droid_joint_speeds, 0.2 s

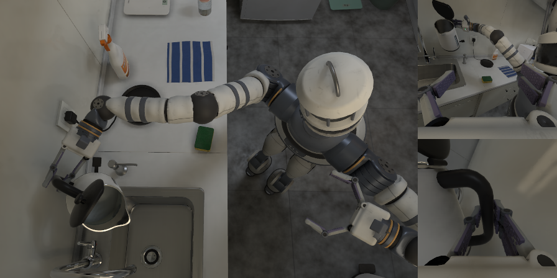R joints 142 2 -61 58 134 -66 55, 707 -375 377, 95 29 -9, 30 -79 53, 24. L joints 148 88 101 133 156 47 -8, 254 118 402, 22 -96 -20, -93 -27 25, 120. Torso joints 389. Camera 498 -12 1104, -21 -22 -95, -72 70 -1

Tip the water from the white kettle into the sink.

[-0.05, -0.39, -0.14, 0.58, 0.52, -0.06, -0.93, 1.00, 0.01, -0.01, 0.01, -0.01, 0.00, 0.00, 0.01, 0.00, -0.003]
